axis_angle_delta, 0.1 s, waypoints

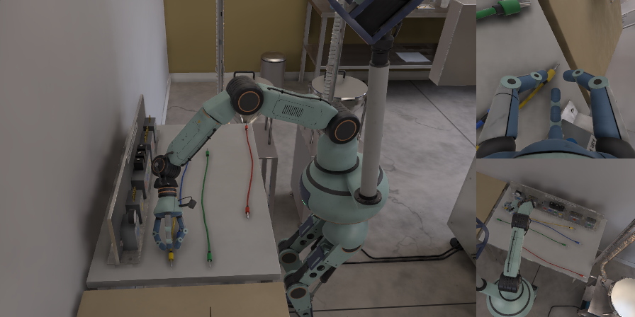R 560 328 891, -5 79 -62, 85 36 39, 29, tips 0 -23 147, 20 11 146, -19 11 146. Base. Camera 437 1266 1856, -7 -82 -57, -100 7 2

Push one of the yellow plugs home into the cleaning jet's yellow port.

position: -0.1 1.4 -1.5; rotation: -0.06 0.00 1.00 0.8; gripper: 2.9; thumb: 0.0 0.0 -0.1; index: 0.0 0.0 0.0; middle: 0.0 0.0 0.0
base: 0.0 0.0 0.0
